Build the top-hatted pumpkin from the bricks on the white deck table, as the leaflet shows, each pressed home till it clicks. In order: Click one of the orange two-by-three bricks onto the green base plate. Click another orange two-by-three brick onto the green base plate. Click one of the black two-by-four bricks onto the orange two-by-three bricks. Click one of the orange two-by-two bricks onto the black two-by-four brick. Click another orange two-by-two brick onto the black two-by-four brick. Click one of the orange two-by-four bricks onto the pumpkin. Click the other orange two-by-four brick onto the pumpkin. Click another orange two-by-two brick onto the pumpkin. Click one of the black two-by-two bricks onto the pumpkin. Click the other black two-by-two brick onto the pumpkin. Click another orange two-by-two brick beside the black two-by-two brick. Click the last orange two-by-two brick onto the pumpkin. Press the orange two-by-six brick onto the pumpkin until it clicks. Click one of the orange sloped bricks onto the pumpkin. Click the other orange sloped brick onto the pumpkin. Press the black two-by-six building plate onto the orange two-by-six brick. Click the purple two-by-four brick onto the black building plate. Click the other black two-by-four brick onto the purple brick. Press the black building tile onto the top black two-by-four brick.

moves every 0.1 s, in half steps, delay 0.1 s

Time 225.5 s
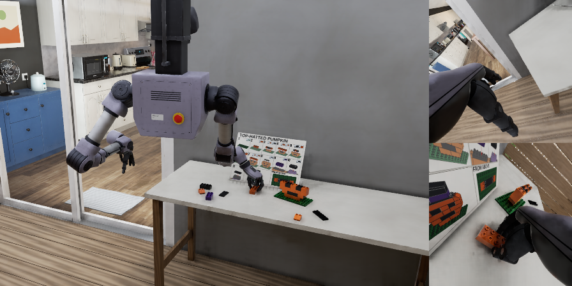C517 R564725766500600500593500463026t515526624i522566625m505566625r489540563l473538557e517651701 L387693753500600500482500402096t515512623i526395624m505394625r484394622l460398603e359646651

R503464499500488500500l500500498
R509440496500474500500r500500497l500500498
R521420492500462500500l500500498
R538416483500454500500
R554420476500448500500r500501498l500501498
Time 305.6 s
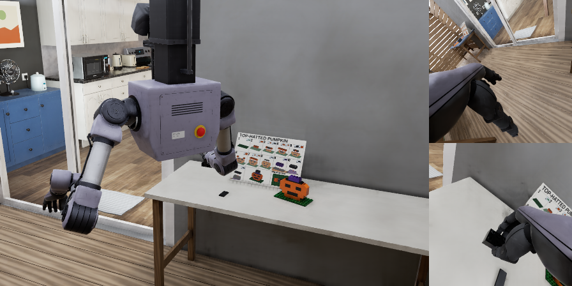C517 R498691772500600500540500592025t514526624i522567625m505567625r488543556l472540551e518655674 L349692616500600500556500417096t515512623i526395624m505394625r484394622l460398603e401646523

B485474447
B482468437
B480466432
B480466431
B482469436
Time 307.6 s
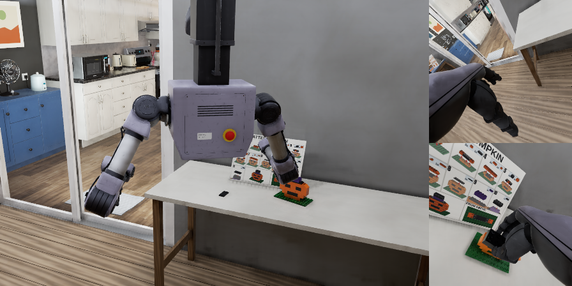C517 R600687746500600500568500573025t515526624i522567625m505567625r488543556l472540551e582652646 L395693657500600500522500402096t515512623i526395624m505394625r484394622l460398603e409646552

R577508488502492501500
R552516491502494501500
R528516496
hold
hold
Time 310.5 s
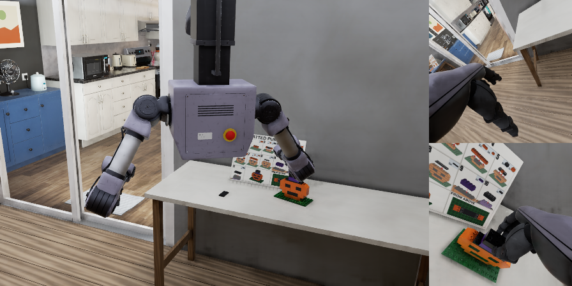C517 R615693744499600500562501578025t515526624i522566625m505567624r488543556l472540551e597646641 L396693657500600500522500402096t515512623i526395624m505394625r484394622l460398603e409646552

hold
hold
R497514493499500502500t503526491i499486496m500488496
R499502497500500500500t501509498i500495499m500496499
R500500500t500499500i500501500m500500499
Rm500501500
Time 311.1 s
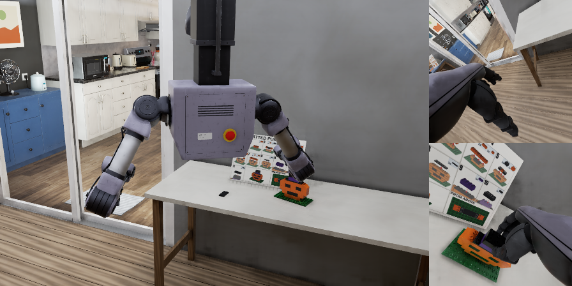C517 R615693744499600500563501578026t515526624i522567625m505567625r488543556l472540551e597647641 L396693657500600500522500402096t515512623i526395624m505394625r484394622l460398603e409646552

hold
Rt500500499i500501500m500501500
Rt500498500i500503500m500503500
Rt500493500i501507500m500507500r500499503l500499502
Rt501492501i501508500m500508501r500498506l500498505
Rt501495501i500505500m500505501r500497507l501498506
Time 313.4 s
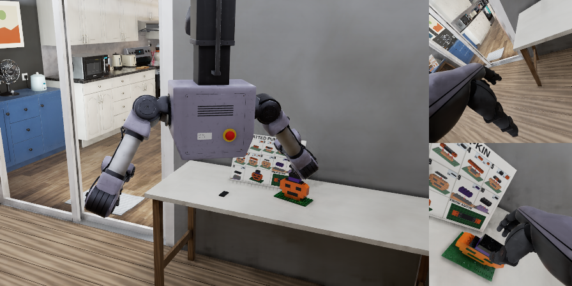C517 R615684743499600500563501578048t515513625i524582627m505569622r489540566l473538559e601644642 L396693657500600500522500402096t515512623i526395624m505394625r484394622l460398603e409646552

Rt500478498i502518498m500481461
Ri501510498m500492475
Rm500499488
Rm500499494
Rm500500496
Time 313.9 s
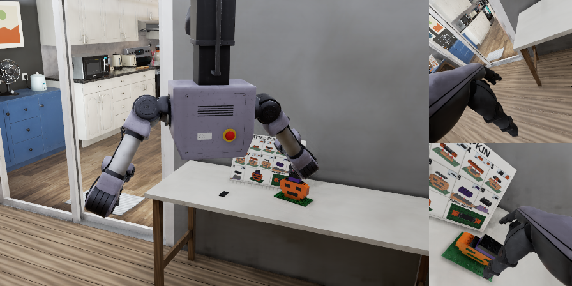C517 R615684743499600500563501578070t515488623i526604625m505544577r489540566l473538559e601644642 L396693657500600500522500402096t515512623i526395624m505394625r484394622l460398603e409646552

hold
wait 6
R487496502500492500500t500507502i500497501
R470492503500482500500t500511502i499493501
R439498505500470500500t500513501i499491500
R413510506500458500500t500511498i499490500
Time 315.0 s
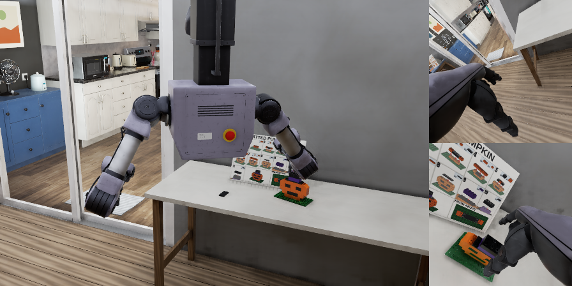C517 R612683744499600500557501582063t515494625i525600626m505543574r489540566l473538559e600644642 L396693657500600500522500402096t515512623i526395624m505394625r484394622l460398603e409646552

R388526508502448501500t500509494i499491496
R374540511502442501500t500509490i499490492
R369550513500438500500t500509487i499490488
R367554512500438500500t500509489i499491487
R368554510500438500500t500504493i500496493
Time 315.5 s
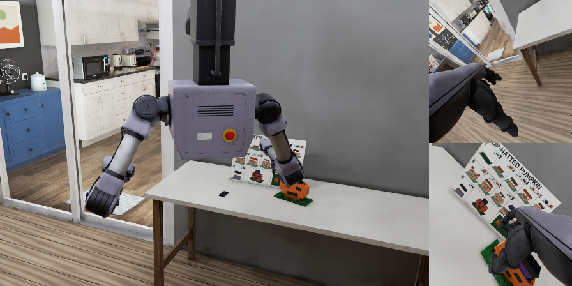C517 R582691747499600500513500599036t515512615i524582618m505543574r489540566l473538559e584653642 L396693657500600500522500402096t515512623i526395624m505394625r484394622l460398603e409646552

R371554509500438500500t500504497i500496496
R370552511502438501500t501503499i500497498
R372550512502440501500t501507499i500493497m500500498r500500498l500500499
R374550511500440500500t500501500i500499500m500500501r500500501l500500501
R380548510500442500500m500500501r500500501l500500501
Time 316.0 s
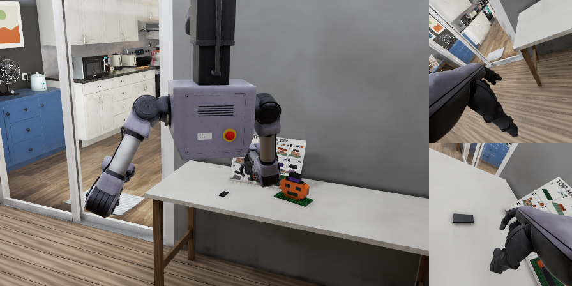C517 R547706750500600500457500590024t516519608i523574609m505544574r489540565l473538559e560657649 L396693657500600500522500402096t515512623i526395624m505394625r484394622l460398603e409646552

R397540508502450501500m500500501r500500501
R414534507502460501500
R441522505500472500500
R467512501500484500500
R487506499500492500500
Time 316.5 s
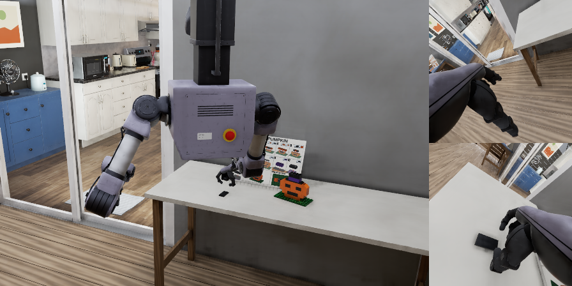C517 R521716753500600500424500565025t516519608i523574609m505544574r489540566l473538560e545652660 L395693657500600500522500402096t515512623i526395624m505394625r484394622l460398603e409646552

hold
R500500500
hold
hold
hold
R502500501
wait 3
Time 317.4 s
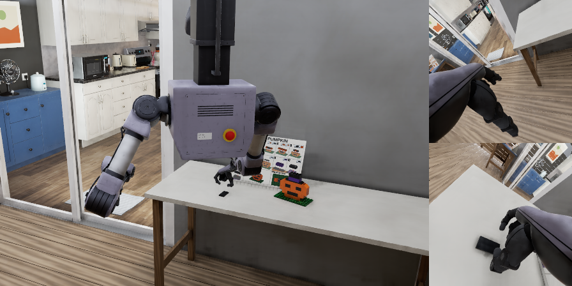C517 R520717753500600500422500562025t516519608i523574609m505544574r489540566l473538560e544651661 L396693657500600500522500402096t515512623i526395624m505394625r484394622l460398603e409646552

R500516500
R500532500
R500540500
R500538500
R500534500
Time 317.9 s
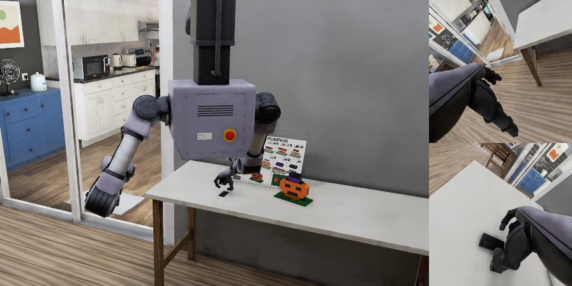C517 R520723753500600500422500562025t516519608i523574609m505543574r489540566l473538560e544650663 L396693657500600500522500402096t515512623i526395624m505394625r484394622l460398603e409646552

R500530500
R500522500
R500516500
R500512500
R500508500t500503500i500498500
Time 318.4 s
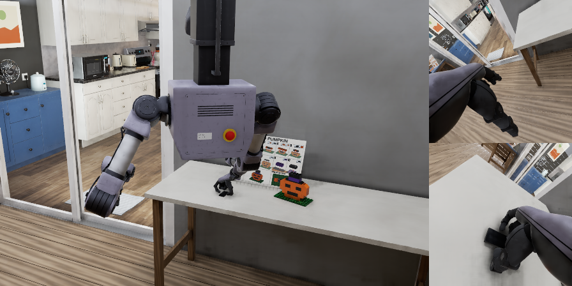C517 R520730753500600500422500562025t516519608i523574609m505543574r489540566l473538560e543648667 L396693657500600500522500402096t515512623i526395624m505394625r484394622l460398603e409646552

R500506500t500506500i500495500
Rt500509500i499492500
Rt500510500i499490500
Ri499490500
Rt501498500i500497499
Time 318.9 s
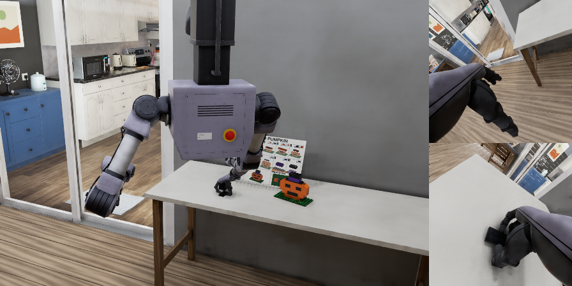C517 R520730753500600500422499562014t515526609i523568610m505543574r489540566l473538560e543647668 L395693657500600500522500402096t515512623i526395624m505394625r484394622l460398603e409646552

Rt501506497i499491495m500500497r500500497l500500498
Rt502515493i499484490
Rt502518493i499484491m500500497r500500497l500500497
Rt502519492i498481490m500500497r500500497
Rt503520492m500500497l500500498
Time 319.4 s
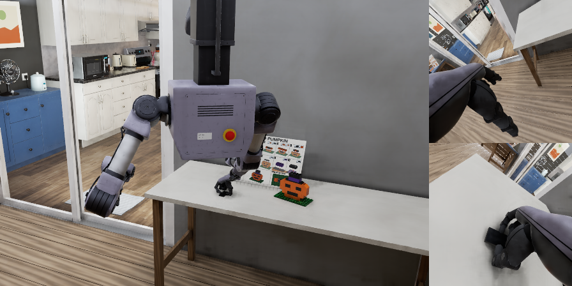C517 R520730753500600500422500562014t515525608i523566609m505544571r489540563l473538557e543647668 L396693657500600500522500402096t515512623i526395624m505394625r484394622l460398603e409646552

Rm500500497r500500497l500500498
Rm500500497r500500497l500500498
R501500498
R507490497500504500500m500500497r500501497l500501498
R515476498500510500500
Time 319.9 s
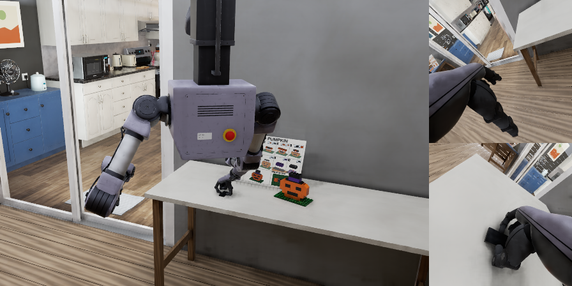C517 R520730753500600500422500562014t515525608i523566609m505544567r489540558l473538554e543647667 L395693657500600500522500402096t515512623i526395624m505394625r484394622l460398603e409646552

R539458498500524500500m500500497l500501498
R564446494499536502500m500501498r500501499l500501498
R594440491499548502500
R613438491497558501500
R626438492497564501500
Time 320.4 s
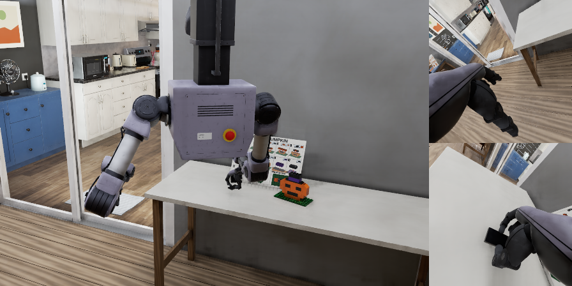C517 R536717751499600500445500584015t515525608i523566609m505545563r488542556l472539551e551655654 L395693657500600500522500402096t515512623i526395624m505394625r484394622l460398603e409646552

R626440492497564501500
R627440490498564499500
R627440490498566499500
R627440490497566501500
R626440492497564501500
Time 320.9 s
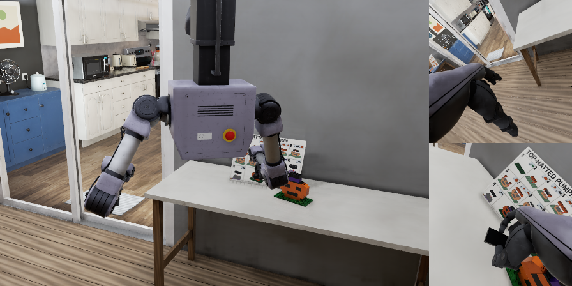C517 R570701748498600498502502600015t515525609i523566609m505545563r488542556l472539551e571657643 L396693657500600500522500402096t515512623i526395624m505394625r484394622l460398603e409645552

R629440491497564498500
R627444490497564498500
R623454489497562498500
R615466492497556498500
R593486493497546498500
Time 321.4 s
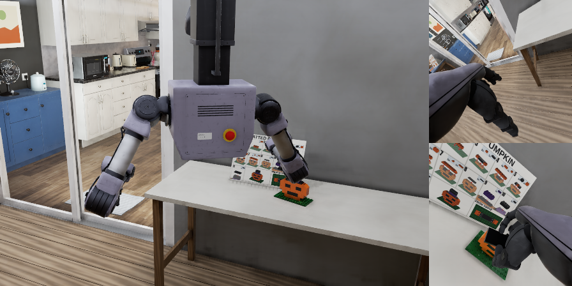C517 R603687744497600497557504582015t515525609i523566609m505545563r488542556l472539551e591649643 L396693657500600500522500402096t515512623i526395624m505394625r484394622l460398603e409645552

R564508494497534498500
R537520496498524499500
R517522499498514499500
R504514500
hold
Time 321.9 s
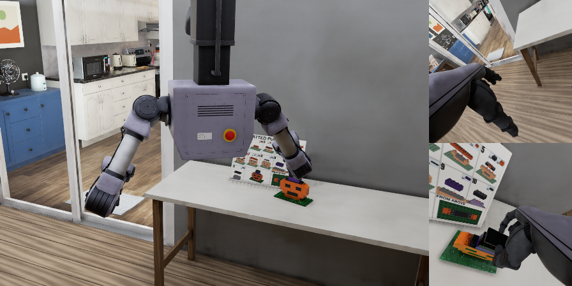C517 R616689743496600496575505566015t515525609i523566609m505545563r488542556l472539551e595646646 L396693657500600500522500402096t515512623i526395624m505394625r484394622l460398603e409646552

hold
hold
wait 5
R500510500
R499518497498500499500
R499516497
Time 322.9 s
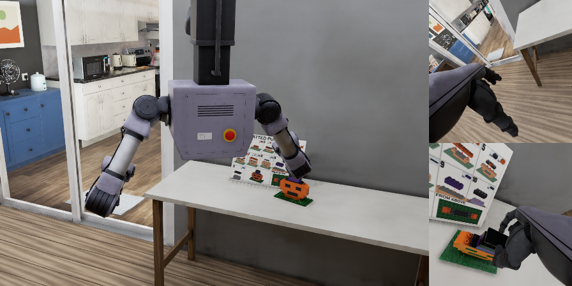C517 R616691743497600496575505566015t515525609i523566609m505545563r488542556l472539551e594646646 L396693657500600500522500402096t515512623i526395624m505394625r484394622l460398603e409646552

R498510499
R499510497
R498514496
R498514496497500501500
hold
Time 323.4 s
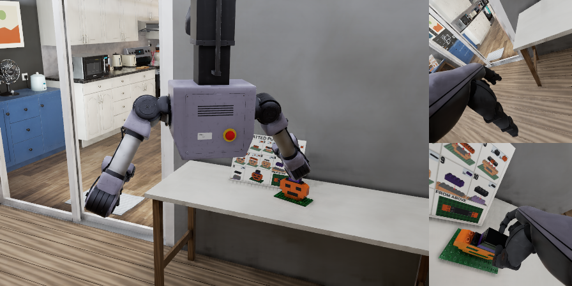C517 R616693743497600496575505566015t515525608i523566609m505545563r488542556l472539551e593647646 L396693657500600500522500402096t515512623i526395624m505394625r484394622l460398603e409646552

hold
R499506497500500500500t503516494i499486494r500501500
R501502498t501506498i500495498
R502500501t500499500i500500501r500499500
Ri500501500r500499500
Rt500498500
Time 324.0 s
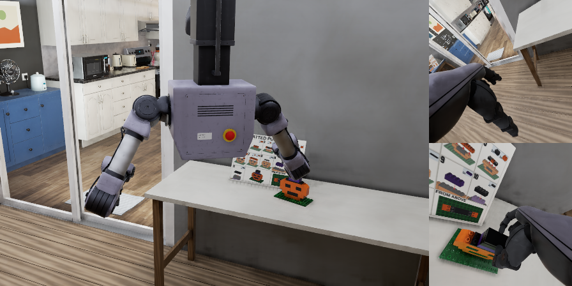C517 R616693743497600495575505566015t515525608i523566609m505545563r488542556l472539551e593647646 L395693657500600500522500402096t515512623i526395624m505394625r484394622l460398603e409646552

Ri500501499
Rt500496501i500503500
Rt500496501i500504500
Rt500497500i500503500
Rt500500499i500502500m500499505r500499504l500499504
R500494500t501501499i500502500m500500506r500499505
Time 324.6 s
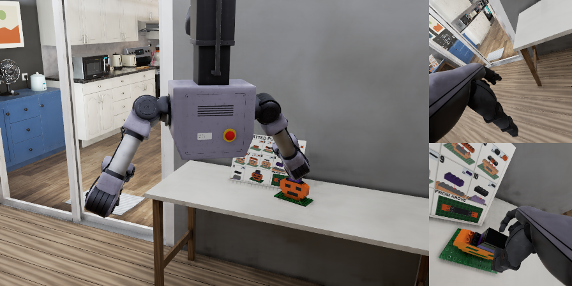C517 R616693743497600495575505566023t514519609i523570609m505545563r488542556l472539551e593647646 L396693657500600500522500402096t515512623i526395624m505394625r484394622l460398603e409646552

R500488500503500499500t501501500i500501501m500500506r500499505l500499505
R501488498507500497500m500500506r500499506l500499504
R500494496508500495500m500499505l500499504
R499496497507500497500r500500504
hold
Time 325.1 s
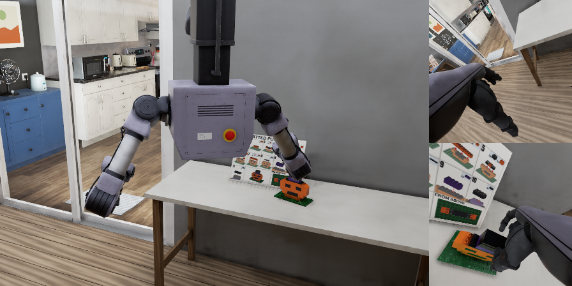C517 R616691743499600499575501566022t515520608i523572610m505544573r489540564l473538558e594647644 L396693657500600500522500402096t515512623i526395624m505394625r484394622l460398603e409646552

R499500502
Rt500502500i500498500
Rt500506500i499495500
Rt500509500i499491500
Rt500510500i499490500
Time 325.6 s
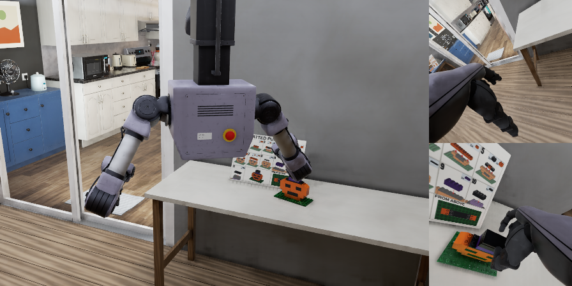C517 R616690743500600500575500566019t515522609i523569610m505543574r489540566l473537559e594647644 L395693657500600500522500402096t515512623i526395624m505394625r484394622l460398603e409646552

Rt500508500i499495500
Ri499495500
Rt500504500i500496500
Rt500495499i500496498
Rt501504497i499490495m500500498r500500498l500500498
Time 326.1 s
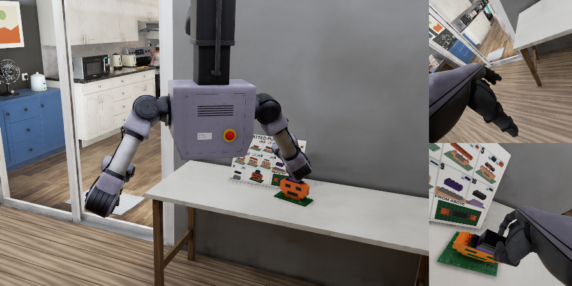C517 R616691743500600500575500566002t515534609i522559610m505543574r489540566l473537559e594647644 L396693657500600500522500402096t515512623i526395624m505394625r484394622l460398603e409646552

Rt500500499i500499500m500500501r500499500l500500501
Rt500503501r500500501l500500501
Rt500501500i500502501m500500501r500500501l500500501
Rt501507497i500494496m500500497r500501498l500500498
R500504500t500501500i500501500m500501500r500501500l500500499
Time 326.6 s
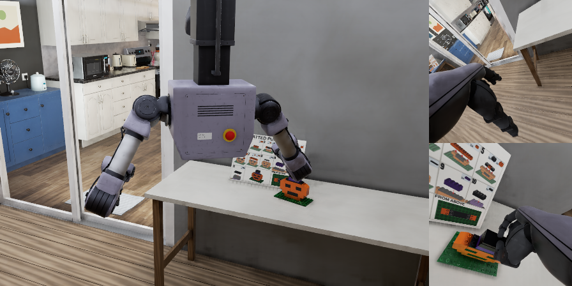C517 R616691743500600500575500566000t516535608i522556609m505543574r489540566l473537560e594647644 L396693657500600500522500402096t515512623i526395624m505394625r484394622l460398603e409646552

R500508500i500503502m500500501r500500501
R501514498t499498502r500500501l500500501
R500520496
R501524494497500501500
R500530493t499499502i500503502
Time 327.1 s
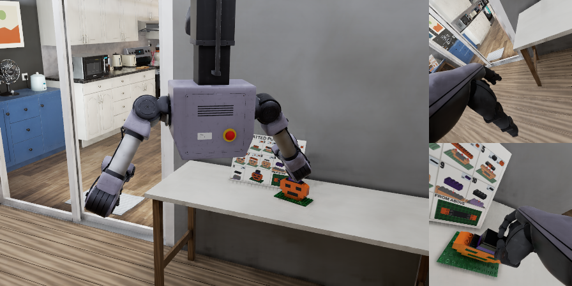C517 R616692743500600501575500566000t516537607i522555608m505543574r489540566l473537559e594647643 L396693657500600500522500402096t515512623i526395624m505394625r484394622l460398603e409646552

R499532490
R498532487496502502500t499499504i500504504
R498534487495502501500t500499502i500502502
Rt500502501i500499501m500500498r500500498l500500498
Rt501505500i500497500m500500497r500500497
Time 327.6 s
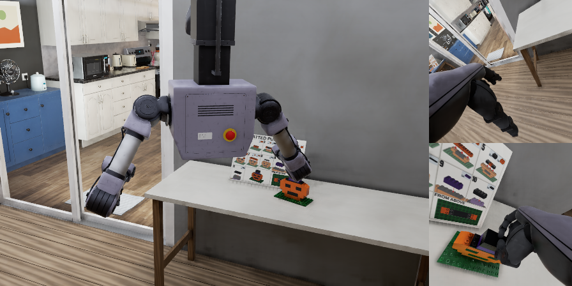C517 R616693743499600500575501566000t516537606i522554607m505543574r489540566l473537559e594648644 L396693657500600500522500402096t515512623i526395624m505394625r484394622l460398603e409646552

Rt501506500i500496500m500500497r500500497l500500497
R497528486t501505500i500497500m500500497r500500497
R498514492498500499500t500502501i500499501m500500497r500500497l500500498
R500498500501500498500t500501502i500500502l500500498
R500482500t500499502i500502502m500500499r500500501l500500499
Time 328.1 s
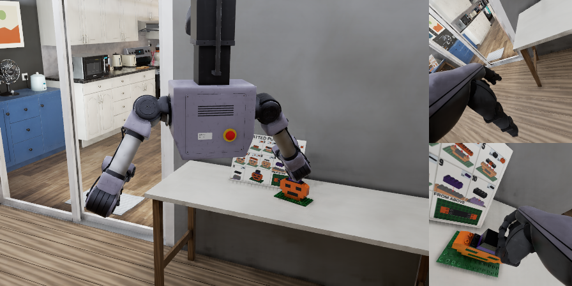C517 R616693743499600500575501566000t516541604i521551605m505543570r489540562l473537556e593648644 L396693657500600500522500402096t515512623i526395624m505394625r484394622l460398603e409646552

R500468500t499496503i500504503m500500503r500500503l500500502
R500466496t500491503i501509503m500500505r500500505l500500505
R495474485t499488502i501512502m500500505
R487474464t500487501i501513501
R478472443t500489501i501512500
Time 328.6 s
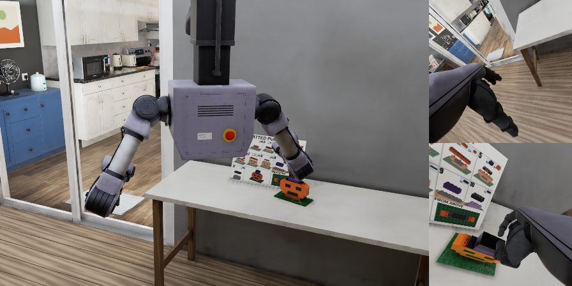C517 R616687742500600500575500566004t516532608i522560610m505543573r489540565l473537559e597646643 L396693657500600500522500402096t515512623i526395624m505394625r484394622l460398603e409646552

R470474417t500489500i501511500
R463476401t500489502i501511502
R462482396t500489506i501511507
R462484400t500489511i501508510
R467488415t499489513i500507512
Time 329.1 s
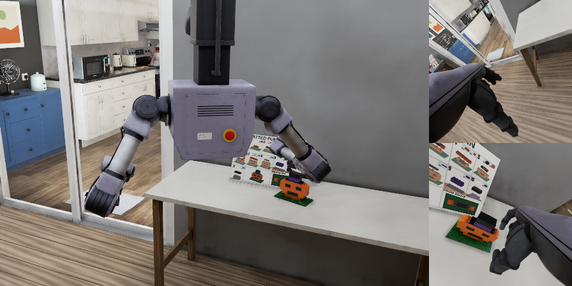C517 R607680720501600501575499566031t515515611i524579613m505543574r489540566l473537560e610640623 L396693657500600500522500402096t515512623i526395624m505394625r484394622l460398603e409646552

R474490431t500491509i501508509
R483494455t500490504i501509505
R489496475t500489501i501512501
R494498490t500490500i501512500
Rt501492499i501510499
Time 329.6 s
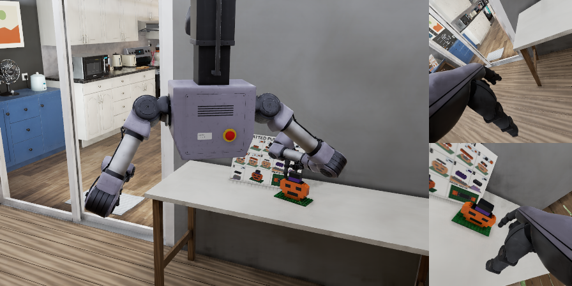C517 R601677704500600501575499566056t515498624i525594626m505543574r489540566l473537560e620630613 L396693657500600500522500402096t515512623i526395624m505394625r484394622l460398603e409646552

Rt501494499
R500502500t500496499
hold
hold
Ri500502499
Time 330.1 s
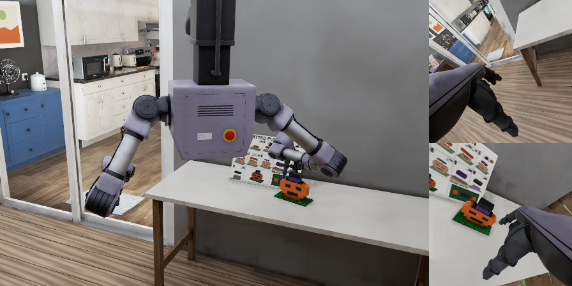C517 R601677704500600500575500566070t515488623i526603625m505543574r489540566l473537560e620629613 L396693657500600500522500402096t515512623i526395624m505394625r484394622l460398603e409646552

hold
hold
hold
hold
hold
hold
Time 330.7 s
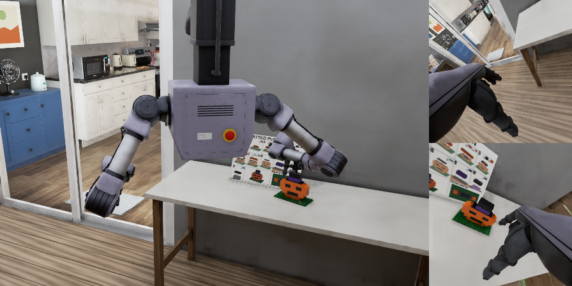C517 R601677704500600500575500566069t515488623i525600626m505543574r489540566l473537560e620629613 L396693657500600500522500402096t515512623i526395624m505394625r484394622l460398603e409646552

hold
hold
hold
hold
hold
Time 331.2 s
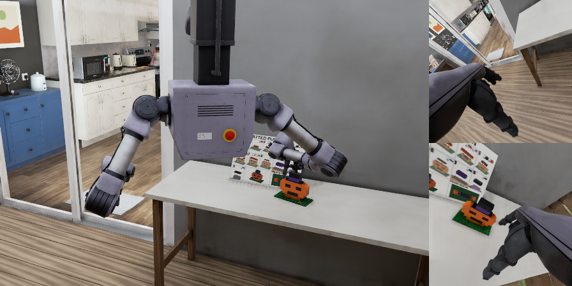C517 R601677704500600500575500566069t515488623i525600626m505543574r489540566l473537560e620629613 L396693657500600500522500402096t515512623i526395624m505394625r484394622l460398603e409646552

done
